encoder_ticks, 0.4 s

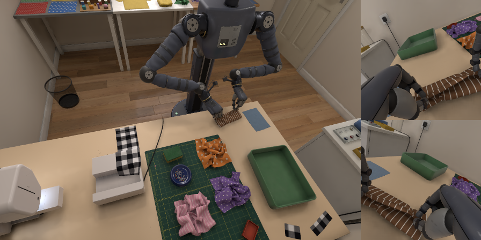R joints 35 53 -89 124 -20 -45 97, 392 -78 798, 18 37 -91, 92 26 29, 0, tips 16 40 123, 16 54 124, 7 45 63, -10 43 57, -22 42 51. L joints 22 35 -88 126 -33 -88 107, 356 52 798, 35 -23 -91, -93 -23 -30, 0, tips 16 -40 123, 16 -55 124, 7 -45 63, -10 -43 57, -22 -41 52. Torso joints 710. Base. Camera 954 -574 1677, -54 23 -81, 28 96 8
2444,2654,1038,3464,1822,1536,3154,0,16,40,123,16,54,124,7,45,63,-10,43,57,-22,42,51,2301,2444,1043,3482,1667,1048,3264,0,16,-40,123,16,-55,124,7,-45,63,-10,-43,57,-22,-41,52,710,0,0,2048

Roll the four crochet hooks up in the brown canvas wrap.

2406,2656,1036,3448,1727,1547,3202,0,15,44,122,17,50,123,7,44,63,-10,43,57,-21,41,51,2284,2433,1019,3455,1610,1047,3283,0,16,-43,122,17,-51,123,7,-45,63,-10,-43,57,-21,-41,51,710,0,0,2048
